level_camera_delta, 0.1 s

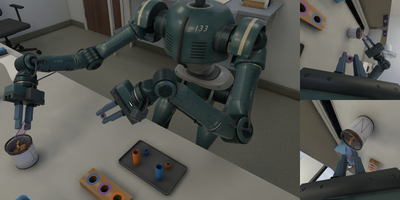R -397 494 508, 7 60 -80, 44 70 56, 19. L -136 440 492, -83 56 3, -52 -80 31, 19. Base. Camera 1377, 0 61 79, 100 0 0

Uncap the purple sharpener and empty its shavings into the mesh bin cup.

R498497497508515481481 L500500500500500500482 B500500500
